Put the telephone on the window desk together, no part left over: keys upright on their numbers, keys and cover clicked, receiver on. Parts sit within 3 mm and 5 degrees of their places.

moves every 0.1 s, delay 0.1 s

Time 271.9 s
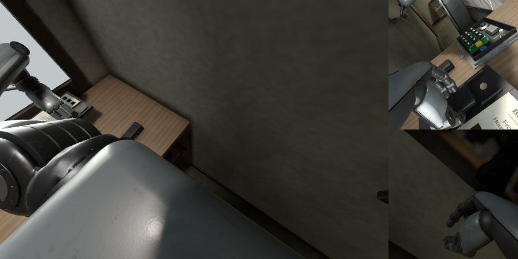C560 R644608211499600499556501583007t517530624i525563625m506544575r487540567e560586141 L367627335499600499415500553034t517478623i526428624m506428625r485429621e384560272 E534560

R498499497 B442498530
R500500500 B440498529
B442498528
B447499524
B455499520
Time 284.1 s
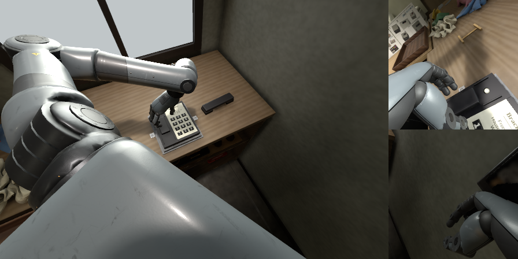C560 R644608212500600500556500583007t517530624i525563625m506544575r487540567e562587145 L471631344499600502582500558053t516488623i527419624m506418624r484419621e417555328 E534560

L550499528500463499500e537513519
L550499527500463499500e536515515
L549500527500463499500e536516512
L550500528500463499500e534513509
L550500529500463499500e533510507
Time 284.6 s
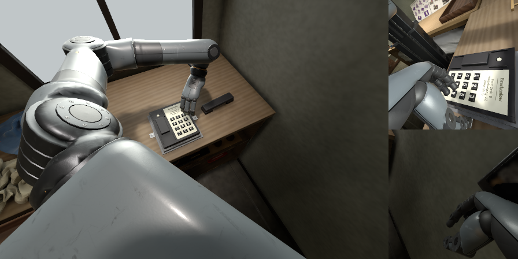C560 R644608212500600500556500583007t517530624i525563625m506544575r487540567e562587144 L500631360498600500520500598054t516488623i527418624m506418624r484418621e441563339 E534560

R500500500 L550501529501463499500e532508505
L549501528501463498500
L546503526501465498500
L533512519501475499500
L519519511501485499500
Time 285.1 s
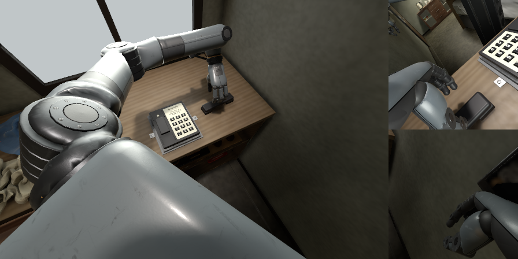C560 R644608212500600500556500583007t517530624i525563625m506544575r487540567e562587144 L526632374499600499455501589054t516488623i527418624m506418624r484418621e458568340 E534560

L508515506
L501506502501498499500
hold
hold
L499512500
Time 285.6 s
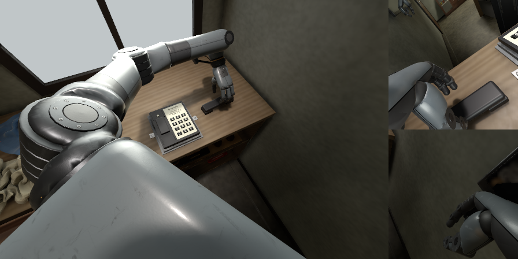C560 R644608212500600500556500583007t517530624i525563625m506544575r487540567e562587144 L530637376500600499447500585054t516488623i527418624m506418624r484418621e459569340 E534560

L499523500
L500527500
L500523501
L500515499
hold
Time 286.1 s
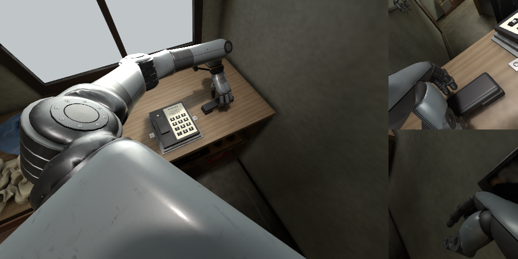C560 R644608212500600500556500583007t517530624i525563625m506544575r487540567e562587144 L529648376500600499447500585054t516488623i527418624m506418624r484418621e463574338 E534560

L499500500
hold
hold
hold
Lt500494500i499505500m500505500r500505500
hold
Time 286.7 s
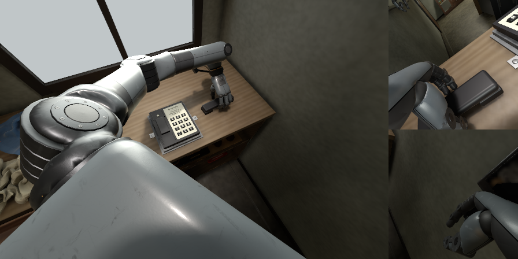C560 R644608212500600500556500583007t517530624i525563625m506544575r487540567e562587144 L529649376500600500447500585054t516488623i527419624m506418624r484418621e463574338 E534560

Lm500505500r500505500
Lt500496500i500504500m500505500r500505500
Lt500496500i500504500m500505500r500505500
Lt500501500i500504500m500501500r500505500
Lt501495499i500501500r500501500
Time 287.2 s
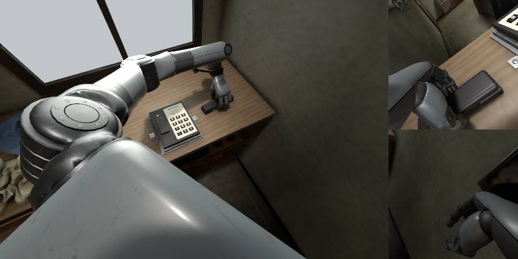C560 R644608212500600500556500583007t517530624i525563625m506544575r487540567e562587144 L529649376500600500447500585042t517483624i526425624m506425624r485425621e463574338 E534560

Lt501484497i500506499m500503499r500502500
Lt502474494i499511498m500506498r500503499
Lt502474494i499513497m500507498
L500499500t502474494i499515497m500509498r500504499
L500498500
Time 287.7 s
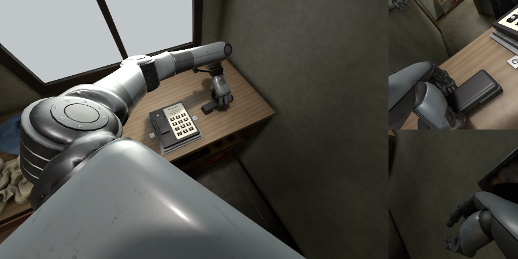C560 R644608212500600500556500583007t517530624i525563625m506544575r487540567e562587144 L529649376500600500447500585039t517480623i526425624m506425624r485426621e463574338 E534560

L500489500
L500475500m500508498
L499463499500501500500
L496457498500503500500
L486464492500511500500
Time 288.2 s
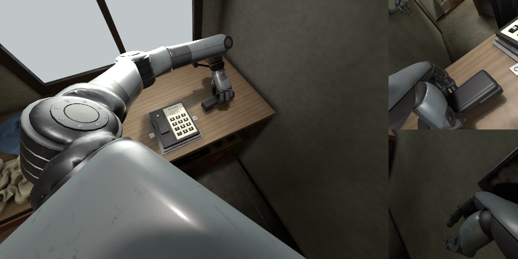C560 R644608212500600500556500583007t517530624i525563625m506544575r487540567e562587144 L529639376500600500448500585038t517481623i526426624m506426624r485426621e459571339 E534560

L470478483500522500500
L458490476500530500500e470491499
L453497474499534500500e470491497
L452499474499535501500
L452500473499535501500
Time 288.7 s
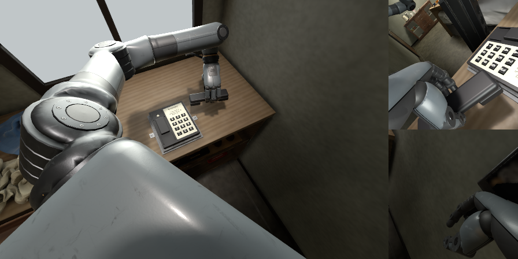C560 R644608212500600500556500583007t517530624i525563625m506544575r487540567e562587144 L510628366500600501493499600038t517481623i526426624m506426624r485426621e442564339 E534560

L452501472499534501500
L452501473499534501500e469482492
L452500473499535501500e469474491
L452500473499535501500e469475488
L452501473499535501500e468477484
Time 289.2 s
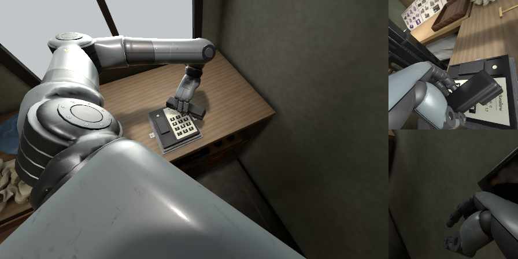C560 R644608212500600500556500583007t517530624i525563625m506544575r487540567e562587144 L487628353500600501549499587038t517481623i526426624m506426624r485426621e428557335 E534560

L452501473499534500500
L460504477499529500500
L473512484500519501500
L487514492500510501500
L496508498
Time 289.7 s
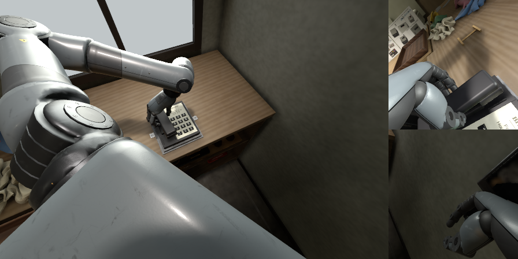C560 R644608212500600500556500583007t517530624i525563625m506544575r487540567e562587144 L465631340500600501588500547038t517481623i526426624m506426624r485426621e413546326 E534560

hold
hold
hold
hold
L500502500499501500500t501474493
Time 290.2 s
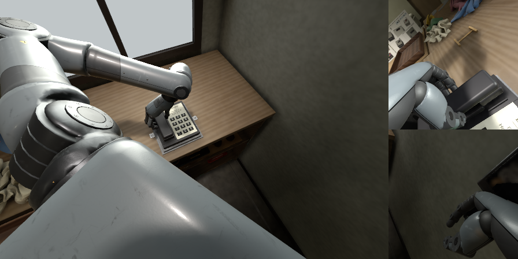C560 R644608212500600500556500583007t517530624i525563625m506544575r487540567e562587144 L464632339500600500589500546038t517481623i526426624m506426624r485426621e413547326 E534560

L500505500499502500500
L499505500500502500500
L499504500
L500505500
L500507500
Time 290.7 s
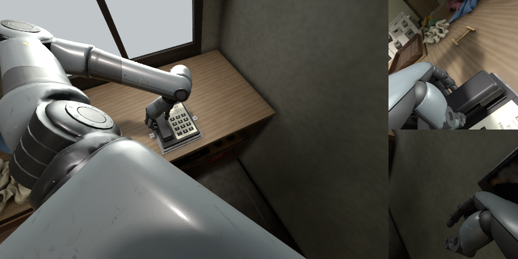C560 R644608212500600500556500583007t517530624i525563625m506544575r487540567e562587144 L464635339500600500590500543038t516481623i526426624m506426624r485426621e414548326 E534560

L500508500
L500507500
hold
L500501499
hold
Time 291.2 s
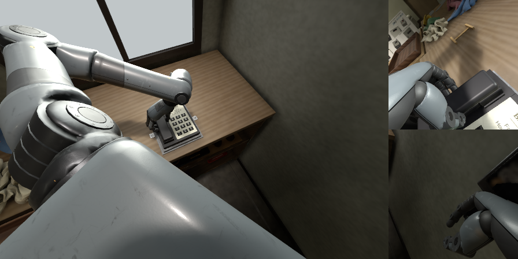C560 R644608212500600500556500583007t517530624i525563625m506544575r487540567e562587144 L464638339500600500590500544038t516481623i526426624m506426624r485426621e414550326 E534560

hold
Lt501487498i500507499m500504499r500502500
Lt500501500i500501500m500501500r500501500
Li500499500m500499500r500499500
Lt500501500i500498500m500498500r500498500
Lt500501500i500498500m500497500r500497500
Lt500502500i500497500m500497500r500497500
Lt500507500i501494500m500494500r499494500
Lt500505500i500495500m500496500
Lm500497500
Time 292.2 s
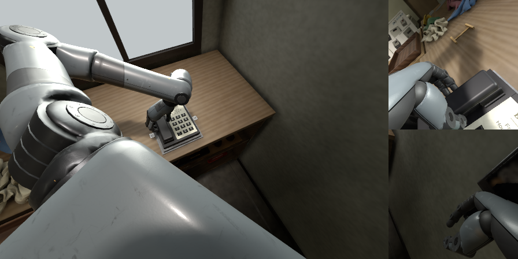C560 R644608212500600500556500583007t517530624i525563625m506544575r487540567e562587144 L464638339500600500590500544048t516486624i526421625m506421624r485421621e414550326 E534560

hold
L500495501t501500500
L501485501
L504476502
L509471504
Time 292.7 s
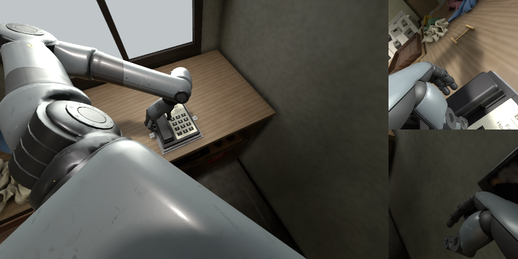C560 R644608212500600500556500583007t517530624i525563625m506544575r487540567e562587144 L464635339500600500590500544054t517489624i527418625m506418624r484418621e414549326 E534560

L515468507
L518465509
L518467508
L514473507
L509482504
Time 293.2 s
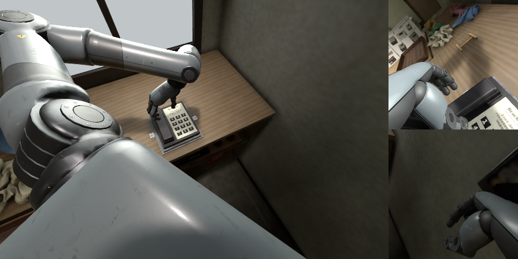C560 R644608212500600500556500583007t517530624i525563625m506544575r487540567e562587144 L472618343500600500590500544054t517489624i527418625m506418624r484418621e416544328 E534560

L504492502
hold
hold
L500500500
hold
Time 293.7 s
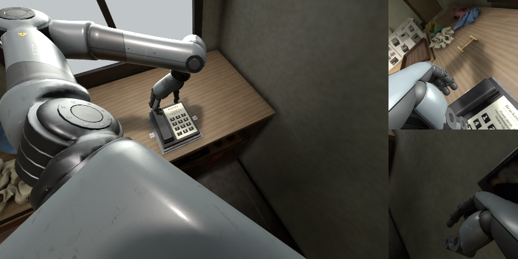C560 R644608212500600500556500583007t517530624i525563625m506544575r487540567e562587144 L475613344500600500590500544054t517489624i527418625m506418624r484418621e418544329 E534560

hold
hold
hold
hold
hold
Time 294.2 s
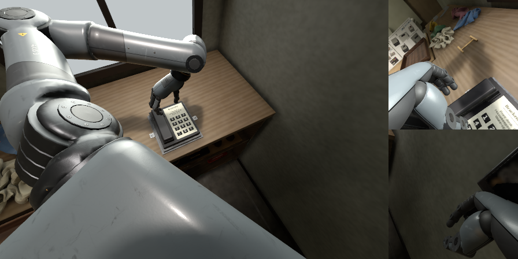C560 R644608212500600500556500583007t517530624i525563625m506544575r487540567e562587144 L475613344500600500590500544054t517489624i527418625m506418624r484418621e418544329 E534560

done
